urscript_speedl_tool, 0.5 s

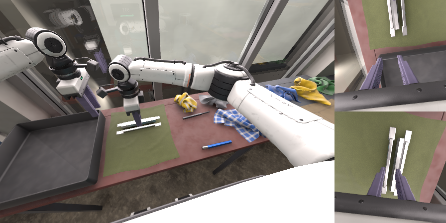R -133 423 313, 0 100 0, -25 0 97, 28. L -311 359 326, 1 100 0, 25 0 -97, 41. Base. Head -14 49. Camera 1277, 0 75 66, 100 0 0

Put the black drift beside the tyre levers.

speedl(in_tool([-0.010, -0.001, -0.029, 0.00, 0.00, 0.00]), a=5) # right
rq_move(199) # right
speedl(in_tool([0.000, 0.000, 0.000, 0.00, 0.00, 0.00]), a=5) # left
rq_move(174) # left
set_base([0.000, 0.000, 0.000])
set_head([0.00, 0.00])
